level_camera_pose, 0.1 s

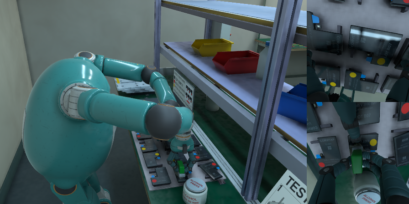R 119 665 848, 1 100 0, 99 -1 15, 15, tips 0 -17 144, 12 16 145, -12 16 145. L 78 694 989, 0 100 6, 34 6 -94, 126, tips 0 102 125, 12 -102 129, -12 -102 129. Base. Camera 709, 1 40 91, 100 -1 0
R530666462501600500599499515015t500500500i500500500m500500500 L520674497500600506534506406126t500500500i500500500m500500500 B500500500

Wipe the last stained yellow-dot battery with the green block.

R530667463500600499599500515000t500518492i500487495m500486495 L520674498499600509534509406126t500499501
